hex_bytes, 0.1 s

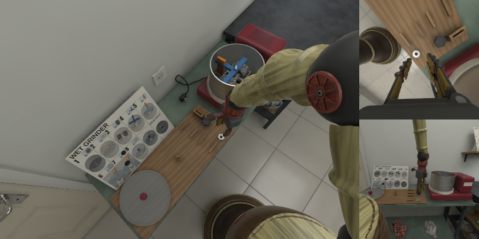R 123 834 313, -6 100 1, -25 -2 97, 46. Base. Camera 951, -9 91 40, 100 10 0

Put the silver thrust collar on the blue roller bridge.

8027F587381E7E27C0A6A800800800
